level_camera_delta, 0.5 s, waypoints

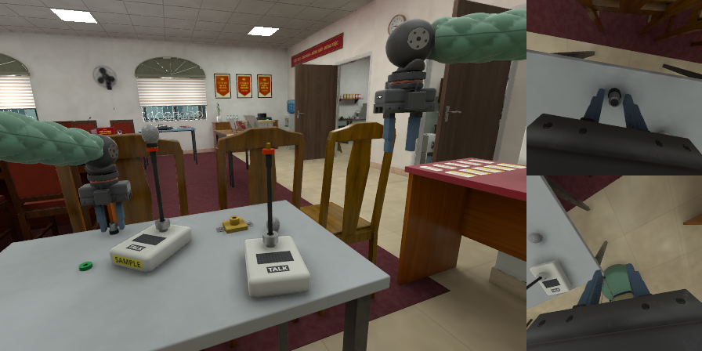R 303 83 561, 0 100 0, 99 0 11, 42. L -426 294 641, 0 100 0, 96 0 28, 34. Camera 316, -1 25 97, 100 3 0

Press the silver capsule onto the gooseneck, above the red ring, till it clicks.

R500500500 L501500500500500500466
